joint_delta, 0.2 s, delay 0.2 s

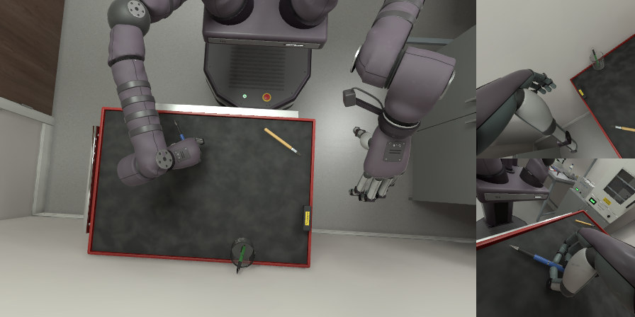R joints 23 47 44 64 -14 96 -93, 604 -226 12, -10 -5 -99, -43 90 0, 0, tips 16 30 121, 17 51 123, 7 36 69, -9 34 61, -22 33 55. L joints 0 18 32 69 -44 71 28, 644 193 313, 0 0 -100, -100 0 0, 114, tips 15 24 137, 21 -109 141, 4 -109 140, -13 -110 136, -28 -111 118. Torso joints 475. Camera 718 -56 1011, -9 -1 -100, -6 100 -1

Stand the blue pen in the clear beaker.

R452500536402489454474501t500504499i500497499m500501499r500501499l500501498
